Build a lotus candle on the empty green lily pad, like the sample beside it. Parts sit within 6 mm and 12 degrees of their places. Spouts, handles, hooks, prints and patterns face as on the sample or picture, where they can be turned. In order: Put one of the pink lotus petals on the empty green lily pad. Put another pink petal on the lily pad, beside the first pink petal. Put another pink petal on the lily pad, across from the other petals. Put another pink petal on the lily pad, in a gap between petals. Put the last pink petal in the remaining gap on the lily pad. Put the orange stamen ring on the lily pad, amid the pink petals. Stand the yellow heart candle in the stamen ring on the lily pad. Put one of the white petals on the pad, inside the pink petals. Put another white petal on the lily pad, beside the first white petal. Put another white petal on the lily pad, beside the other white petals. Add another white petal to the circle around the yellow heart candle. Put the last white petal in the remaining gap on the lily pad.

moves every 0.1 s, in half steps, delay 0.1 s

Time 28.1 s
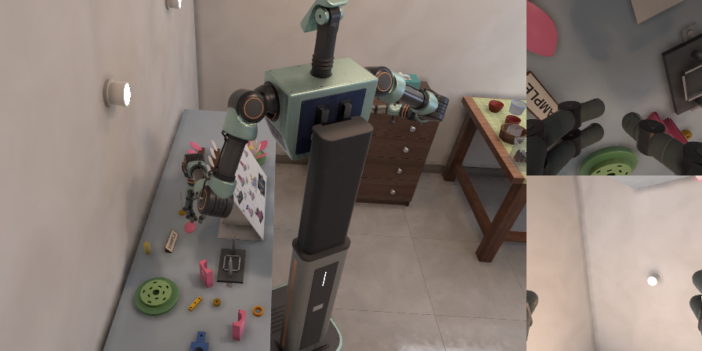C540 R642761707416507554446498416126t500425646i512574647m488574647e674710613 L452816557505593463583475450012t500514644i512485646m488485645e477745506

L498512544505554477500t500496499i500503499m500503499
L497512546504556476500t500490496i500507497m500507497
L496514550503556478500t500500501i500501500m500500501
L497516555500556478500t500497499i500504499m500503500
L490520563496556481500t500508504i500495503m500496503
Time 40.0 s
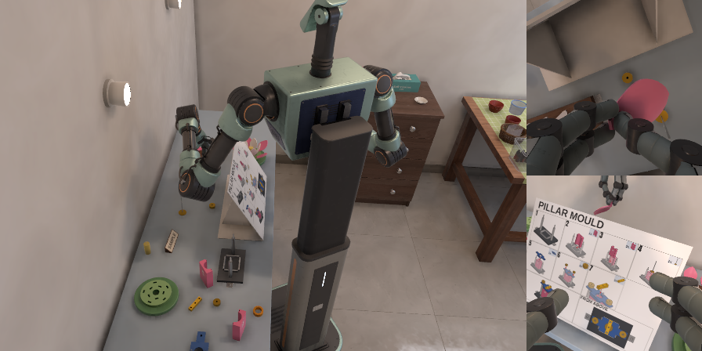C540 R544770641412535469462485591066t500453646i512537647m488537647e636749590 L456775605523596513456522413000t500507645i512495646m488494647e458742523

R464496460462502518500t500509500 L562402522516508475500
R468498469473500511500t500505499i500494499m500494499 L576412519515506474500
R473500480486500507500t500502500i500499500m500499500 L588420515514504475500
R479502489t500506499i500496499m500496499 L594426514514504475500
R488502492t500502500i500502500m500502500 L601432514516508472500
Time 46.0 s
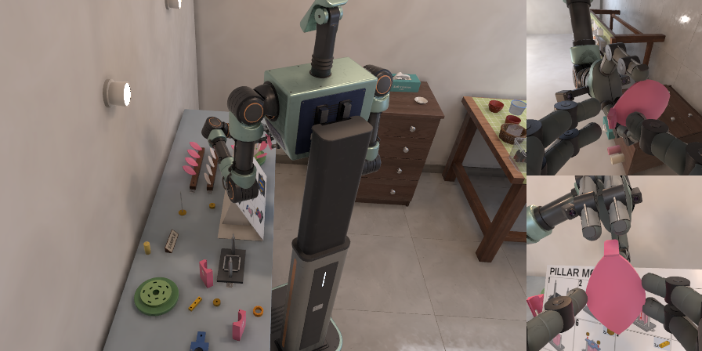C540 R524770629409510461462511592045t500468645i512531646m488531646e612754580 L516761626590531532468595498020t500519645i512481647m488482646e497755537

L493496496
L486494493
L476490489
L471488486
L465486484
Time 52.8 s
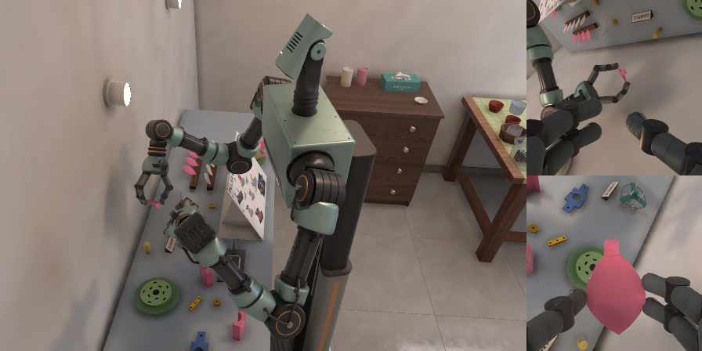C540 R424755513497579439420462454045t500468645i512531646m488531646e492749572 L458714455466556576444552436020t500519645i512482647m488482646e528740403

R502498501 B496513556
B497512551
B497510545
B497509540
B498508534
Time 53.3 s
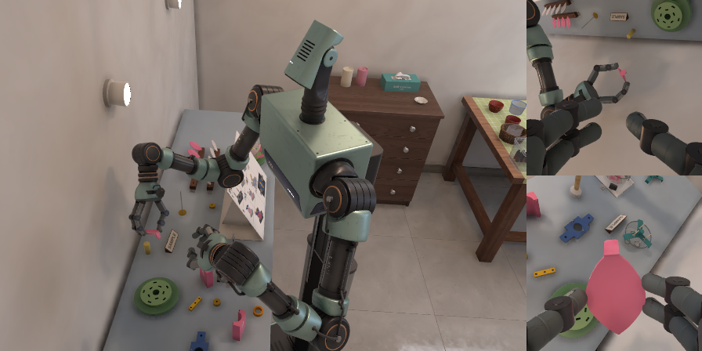C540 R429755481509579440431462439045t500468645i512531646m488531646e484749552 L473714432451555567458552426020t500519645i512482647m488482646e553740395

B498506527
B499504521
B499503514
B500502508
hold
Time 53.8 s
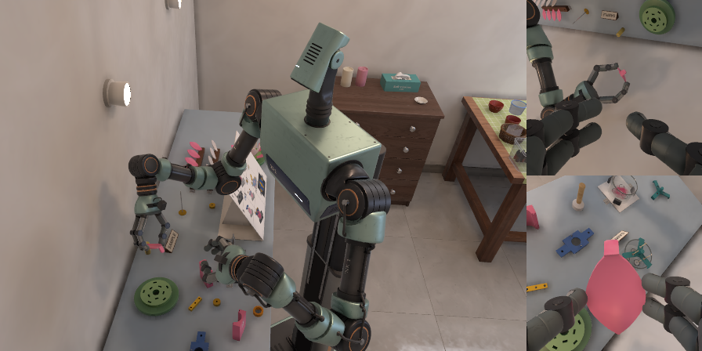C540 R433755469514579441436462434045t500468645i512531646m488531646e481749543 L481714424446556563464552423020t500519645i512482647m488482646e566740393

hold
hold
hold
hold
hold
R499512504502498504500
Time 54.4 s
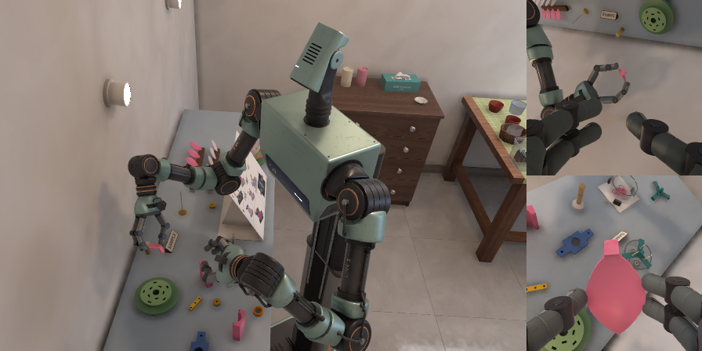C540 R432755469514579441436462433045t500468645i512531646m488531646e481749542 L481714423446556563464552423020t500519645i512482647m488482646e566740393

R492528509509496508500
R485554516516492515500
R479576522522486521500
R473592527527484527500
R468600531533484534500
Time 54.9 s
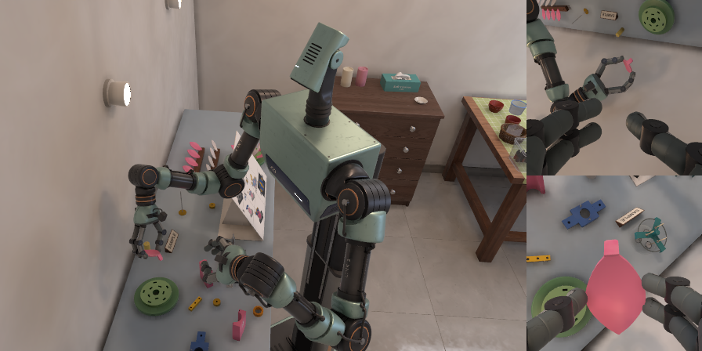C540 R429767472509586450445463426045t500468645i512531646m488531646e485750540 L481714423446556563464552423020t500519645i512482647m488482646e566740393

R465600532534484536500
R461600534536482540500
R459600533536482543500
R458598532537480546500
R457594529536480547500
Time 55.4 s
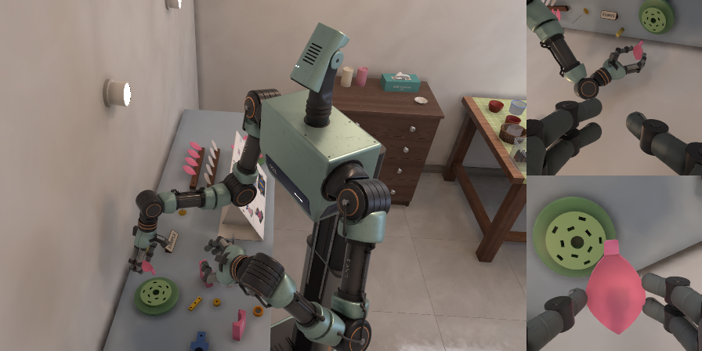C540 R417797482481596482471477407045t500468645i512531646m488531646e495753533 L481714423446556563464552423020t500519645i512482647m488482646e566740393

R458586528534482546500
R464576526529484543500
R469568522525484538500
R481554514517488525500
R491546506509494515500
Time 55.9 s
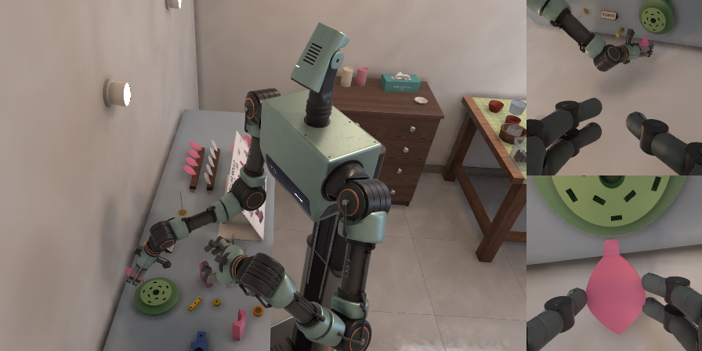C540 R407817488450587501491496400045t500468645i512531646m488531646e503754529 L481714423446556563464552423020t500519645i512482647m488482646e566740393

R496534502
R501524503
R501512503
R502506501
hold
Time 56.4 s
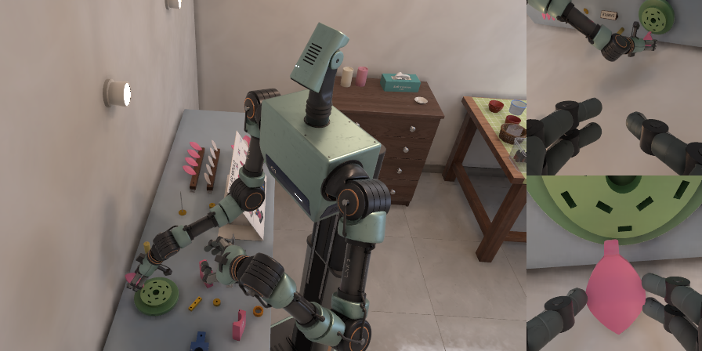C540 R405826489444583504494500400045t500468645i512531646m488531646e502753528 L481714423446556563464552423020t500519645i512482647m488482646e566740393

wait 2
R503498499
R502498497499500502500
R503500495
R504500493501500503500
R504498493
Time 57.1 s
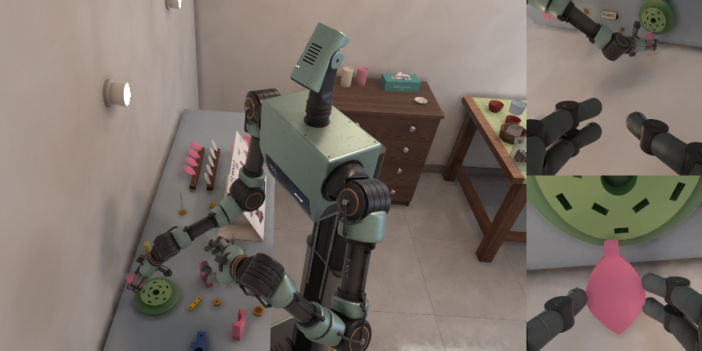C540 R406827488444583503494500400045t500468645i512531646m488531646e502753527 L481714423446556563464552423020t500519645i512482647m488482646e566740393

R503498495499502502500
R503498495
R503498495
R502502497
R500504500
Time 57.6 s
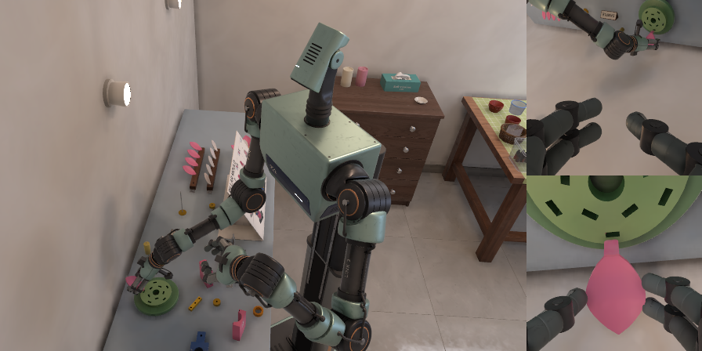C540 R406827486443582504493500400045t500468645i512531646m488531646e503753526 L481714423446556563464552423020t500519645i512482647m488482646e566740393

R501508503
R501510503
R501510503
R501508503
R501510503
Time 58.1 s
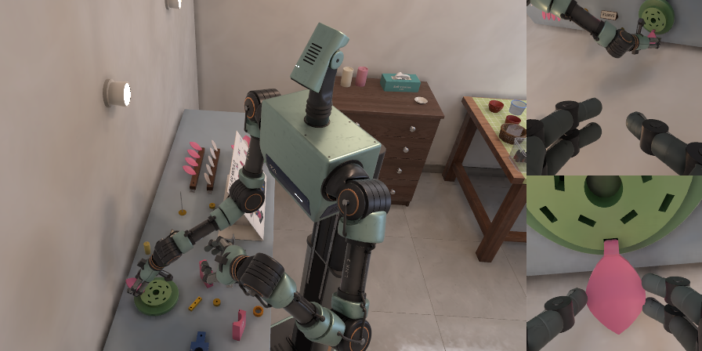C540 R406829486443582504493500400045t500468645i512531646m488531646e502753525 L481714423446556563464552423020t500519645i512482647m488482646e566740393

R501510503
R502508501
R500506500
R502504501
R501500503
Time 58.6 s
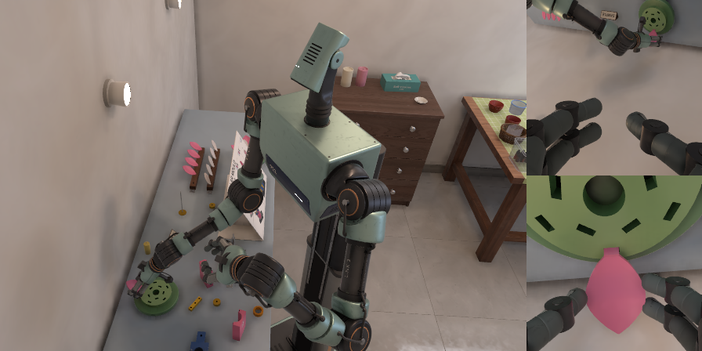C540 R406832486443582504493500400045t500468645i512531646m488531646e500752525 L481714423446556563464552423020t500519645i512482647m488482646e566740393

hold
hold
Rt500503500i500498500
Rt500501500i500499500m500499500
Rt500499500i500501500m500501500
Rt500498500i500502500m500502500
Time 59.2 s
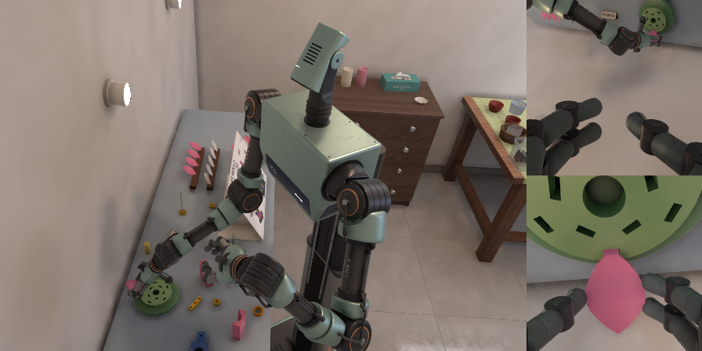C540 R406832486443582504493500400046t500468646i512531646m488531646e500752525 L481714423446556563464552423020t500519645i512482647m488482646e566740393

Rm500502500
hold
hold
Rt500499500i500501500
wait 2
R506484502 L507510512505500496500
R513472502 L516524523508498491500
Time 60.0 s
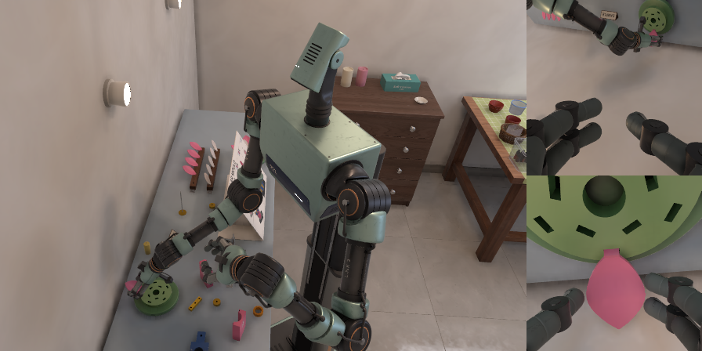C540 R406832486443582504493500400050t500466645i512533646m488533646e500752525 L481714423446556563464552423020t500519645i512482647m488482646e566740393

R517466507 L529546540515498484500
R516466515 L540564555524496478500
R513470542500498500500 L549578568531494470500
R511474574498496499500 L554584571535494468500
R508478605498496499500 L557586573535496468500
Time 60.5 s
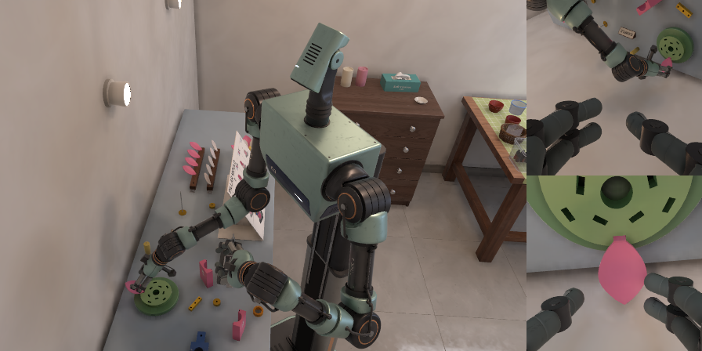C540 R409824490443582503494500400050t500465645i512533646m488533646e507754529 L489728434453552571477571433020t500519645i512482647m488482646e577748406

R503478616497494498500 L559582574535494468500
R499480621498494496500 L560578573536494466500
R497482622499494494500 L563578572539494466500
R494488623499494494500 L567578573540492464500
R489490622499494494500 L570576572541492462500
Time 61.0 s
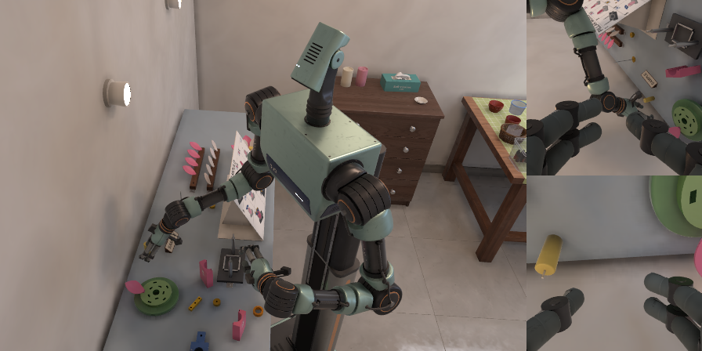C540 R410819520445584499499498400050t500465645i512533646m488533646e510753559 L505750454462537585505592462020t500519645i512482647m488482646e598751433

R486492620499494494500 L572572573540492464500
R484492616501494496500 L570568572541492467500
R485494603501494496500 L564560563537494469500
R489496583501496496500 L553548551532496473500
R493496558 L536532533521496483500
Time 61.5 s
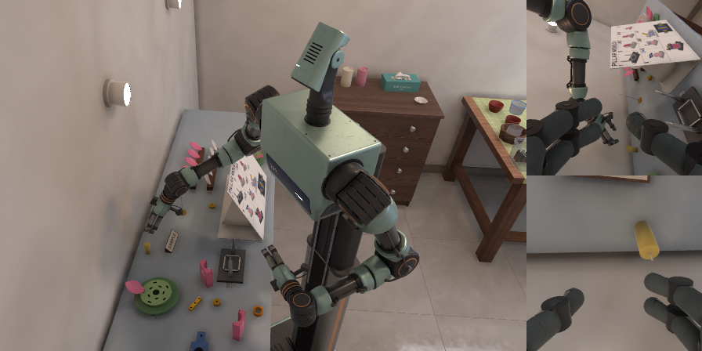C540 R407817551450586495505497400050t500465645i512533646m488533646e501738589 L524769474464515592538593499020t500519645i512482647m488482646e612742456

R497496534500498500500 L522518517512498489500
R498496513 L513508506506500494500
L506504502
hold
L501500498500500500500
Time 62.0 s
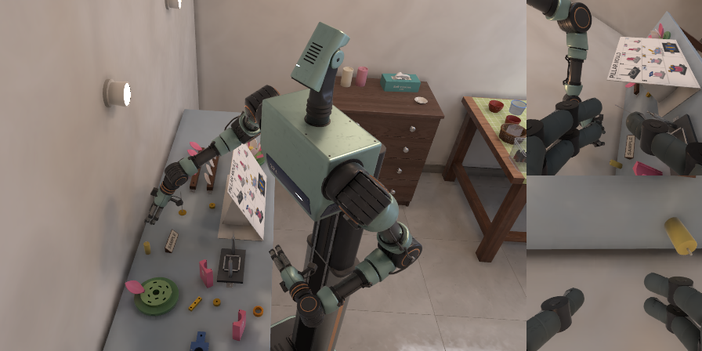C540 R405817560451587494506496400050t500465645i512533646m488533646e498732596 L529774479463508593546588511020t500519645i512482647m488482646e615739461

hold
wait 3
R502498497 L501498496
hold
hold
hold
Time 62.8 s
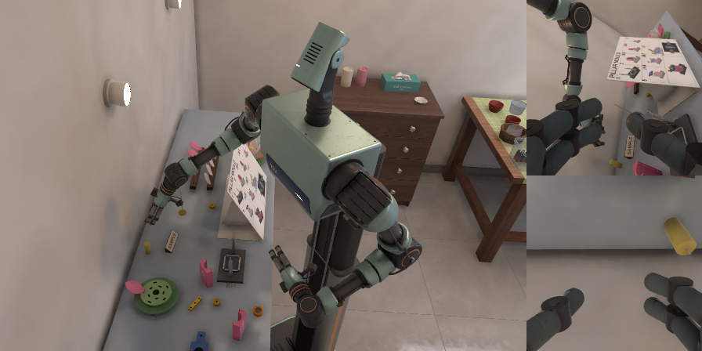C540 R405817560451587494506497400050t500465645i512533646m488533646e499733596 L529774479463508593546588511020t500519645i512482647m488482646e615739461

B499497499
B495490495
L502500501 B489479490
B483469485
R501502513498500499500 B478459481
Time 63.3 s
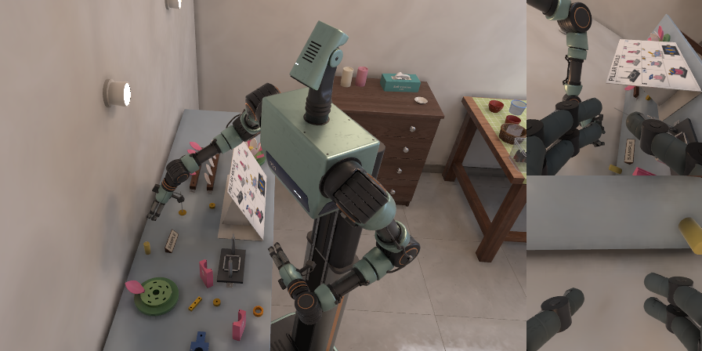C540 R406817568450587496504498400050t500465645i512533646m488533646e500733601 L528774484465507594547588510020t500519645i512482647m488482646e614739465

B474452477
B471446474
B469444473
B469443473
B469444473
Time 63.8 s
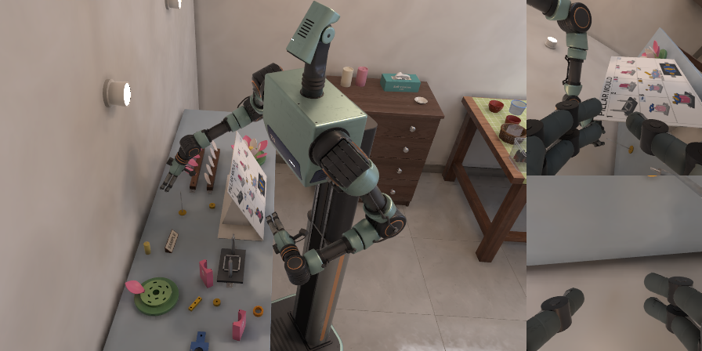C540 R412817610451587499496497400050t500465645i512533646m488533646e508732635 L527774516473508596547588506020t500519645i512482647m488482646e610739489

B472449475
B475454477
B479460481
B485472486
B491482491
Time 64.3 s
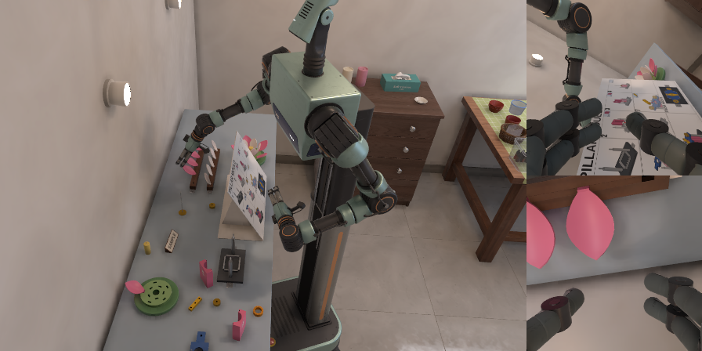C540 R423817653451587503487496401050t500465645i512533646m488533646e521732670 L529774550482508598548588501020t500519645i512482647m488482646e609739515

L499500487 B496492496
hold
hold
hold
hold
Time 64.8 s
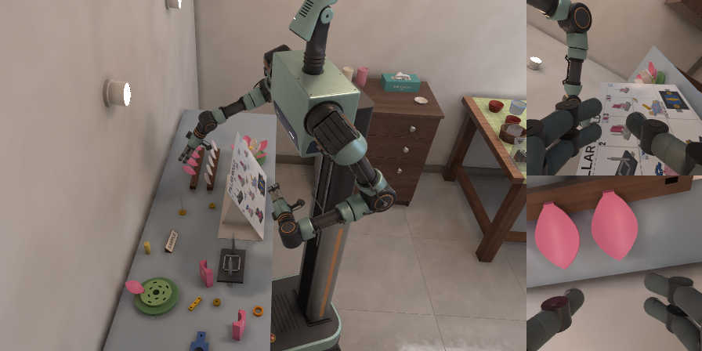C540 R425817659451587504486497401050t500465645i512533646m488533646e523733676 L529774554483508598548588501020t500519645i512482647m488482646e609739519

hold
hold
hold
hold
hold
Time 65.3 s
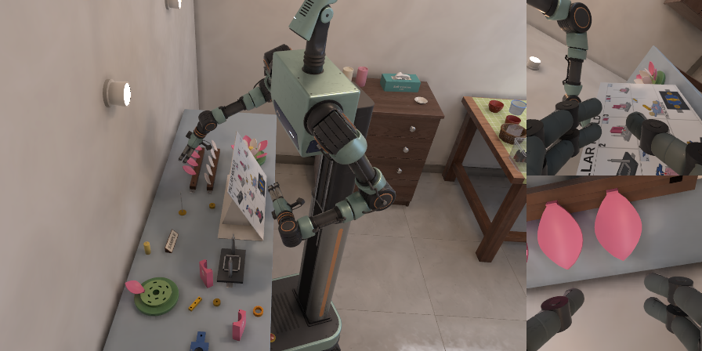C540 R425817660451587504485497401050t500465645i512533646m488533646e523732676 L529774555483508598548588501020t500519645i512482647m488482646e609739520

R504500512
R509502534499498497500
R515506565499494497500
R521508588499494497500
R529508605501494496500
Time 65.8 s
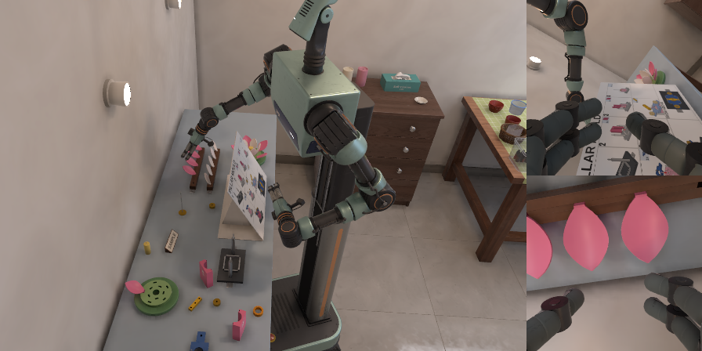C540 R427818670452588503488497401050t500465645i512533646m488533646e522728680 L529774555483508598548588501020t500519645i512482647m488482646e609739520

R534504613501492496500
R536502612501492498500
R540502607504494501500
R538506587505498503500
R533510567504498505500
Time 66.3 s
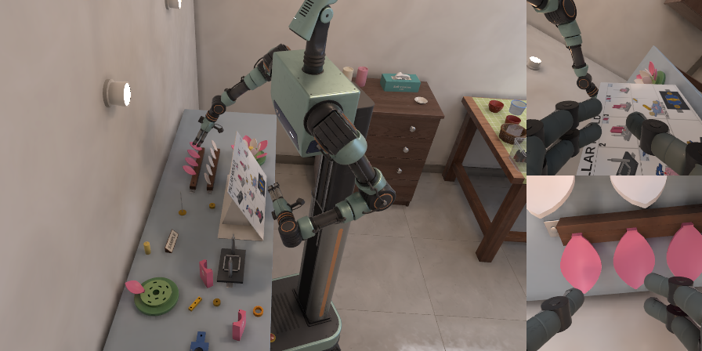C540 R435820697454589501494498400050t500465645i512533646m488533646e521714690 L529774555483508598548588501020t500519645i512482647m488482646e609739520

R516522537
R503534514502500501500
R496534499
R495524497
R498512496
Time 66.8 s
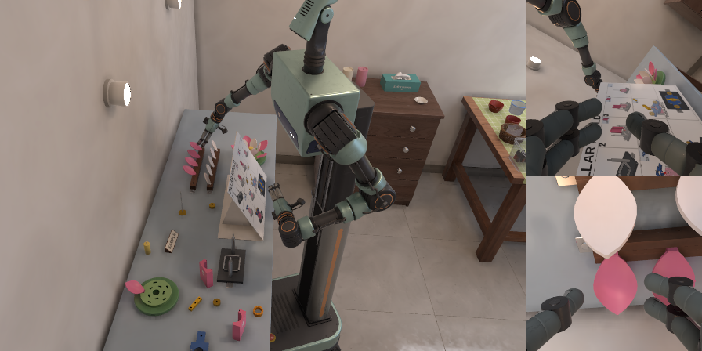C540 R439827706452588502494500400050t500465645i512533646m488533646e521720686 L529774555483508598548588501020t500519645i512482647m488482646e609739519

R499506497
hold
hold
hold
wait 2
R500496500
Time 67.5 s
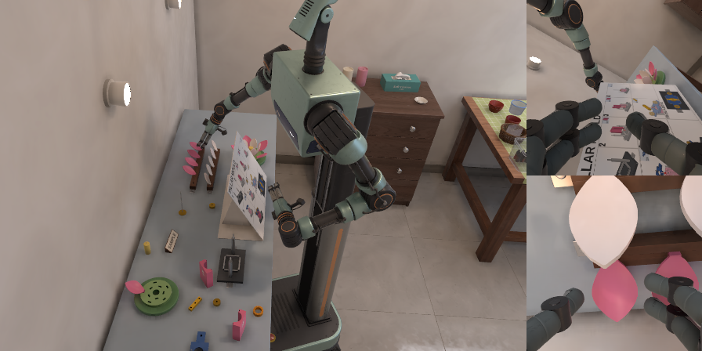C540 R439829706452588503494500400050t500465645i512533646m488533646e521723684 L529774555483508598548588501020t500519645i512482647m488482646e609739519

hold
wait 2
R495496497
R489494498502498501500
R486492500502496501500
R486494500
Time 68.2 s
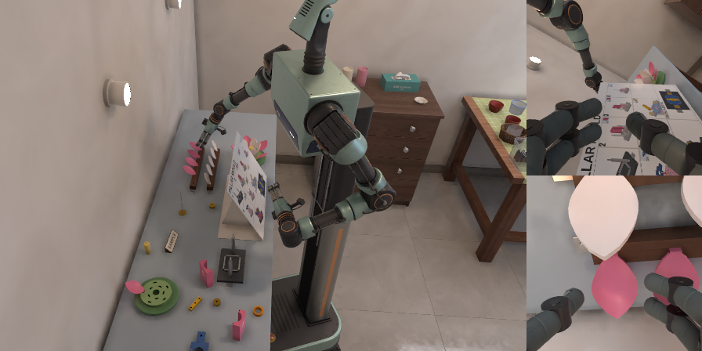C540 R437828706452588503495500400050t500465645i512533646m488533646e520723684 L529774555483508598548588501020t500519645i512482647m488482646e609739519

R486494500499498502500
R487494498499498502500
R494498498
R498502499
R496508499
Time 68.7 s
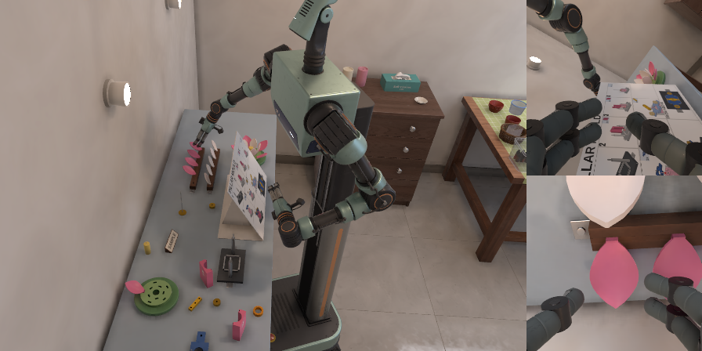C540 R434827707451587501497500400050t500465645i512533646m488533646e518724683 L529774555483508598548588501020t500519645i512482647m488482646e609739519

R494516498
R494520498
R494518498
R497516498
R498514499
